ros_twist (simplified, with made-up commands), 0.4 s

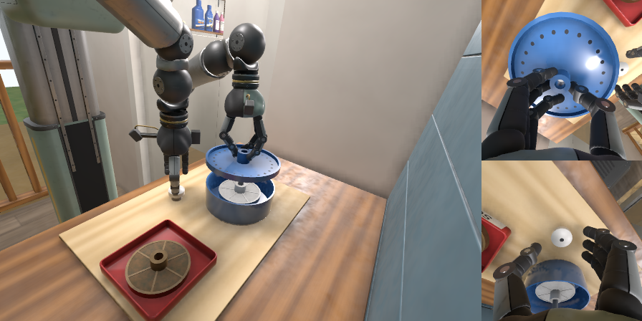R 449 -25 76, -2 3 -100, -69 72 3, 68, tips 0 -43 145, 23 42 147, 0 42 147, -23 41 146. L 579 71 166, 13 -6 -99, -85 -52 -8, 22, tips 0 18 145, 23 -15 146, 0 -22 147, -23 -1 141. Base. Camera 812 -376 403, -41 78 -47, 85 52 11

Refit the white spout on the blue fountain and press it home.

right_twist: {linear: {x: -0.001, y: 0.000, z: -0.059}, angular: {x: 0.00, y: 0.00, z: 0.00}}
right_gripper: {position: 0.057}
right_thumb: {thumb_x: 0.000, thumb_y: 0.016, thumb_z: 0.000}
right_index: {index_x: 0.000, index_y: -0.013, index_z: 0.000}
right_middle: {middle_x: 0.000, middle_y: -0.012, middle_z: 0.000}
right_ring: {ring_x: 0.000, ring_y: -0.014, ring_z: 0.000}
left_twist: {linear: {x: 0.001, y: -0.001, z: -0.034}, angular: {x: 0.05, y: 0.08, z: 0.00}}
left_gripper: {position: 0.007}
left_thumb: {thumb_x: 0.000, thumb_y: 0.000, thumb_z: 0.000}
left_index: {index_x: 0.000, index_y: 0.000, index_z: 0.000}
left_middle: {middle_x: 0.000, middle_y: 0.000, middle_z: 0.000}
left_ring: {ring_x: 0.000, ring_y: 0.000, ring_z: 0.000}
cmd_vel: {linear: {x: 0.000, y: 0.000}, angular: {z: 0.000}}
